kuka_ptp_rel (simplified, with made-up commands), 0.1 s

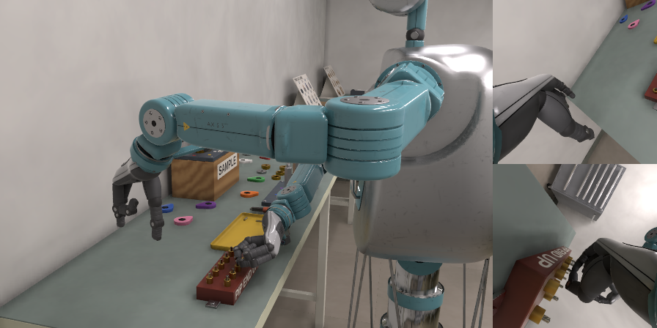R joints 51 3 -97 86 -21 -15 -7, 373 230 56, 76 55 -33, -59 81 0, 0, tips 18 37 106, 19 53 108, 7 44 68. L joints 44 87 -40 102 91 -54 -6, 461 455 207, 0 0 -100, -95 32 0, 51, tips 15 -1 125, 15 -92 125, 6 -44 74. Torso joints 366. Base. Camera 30 1142 517, 32 -92 -25, -94 -33 0

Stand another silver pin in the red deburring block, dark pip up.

R: PTP_REL {A1 -0.33, A2 -0.06, A3 0.16, A4 -0.36, A5 -0.28, A6 0.29, A7 -0.05}
L: GRIP(51.2)
